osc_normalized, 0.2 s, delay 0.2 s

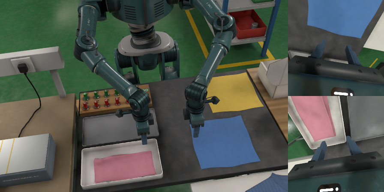R 581 -86 119, 0 0 -100, -100 1 0, 59. L 584 123 121, 0 0 -100, 100 -2 0, 60. Base. Camera 1313 -107 1097, -70 4 -72, 13 99 -7

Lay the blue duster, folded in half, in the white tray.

[0.000, 0.000, 0.000, 0.000, 0.000, 0.000, -0.08, 0.000, 0.000, 0.000, 0.000, 0.000, 0.000, -0.08, -0.003, 0.189, -0.003]
